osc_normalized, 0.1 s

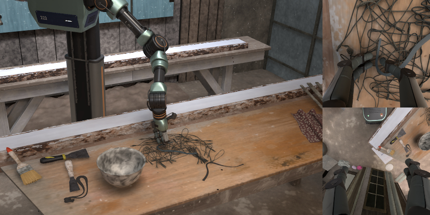R 614 2 595, 0 0 -100, 0 100 0, 126, tips 0 -75 146, 12 74 147, -12 74 147. L 288 609 19, -19 5 -98, 68 73 -9, 15, tips 0 17 146, 12 -16 147, -12 -16 147. Camera 1766 1089 987, -85 -28 -45, -33 94 3

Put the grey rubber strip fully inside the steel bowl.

[0.000, 0.000, 0.000, 0.000, 0.000, 0.000, -1.00, 0.000, 0.000, 0.000, 0.000, 0.000, 0.000, 0.000, 0.000, 0.000, 0.000, 0.000, 0.000, 0.000, 0.000, 0.000, 0.84, 0.000, -0.030, 0.002, 0.000, 0.020, 0.001, 0.000, 0.025, 0.000]
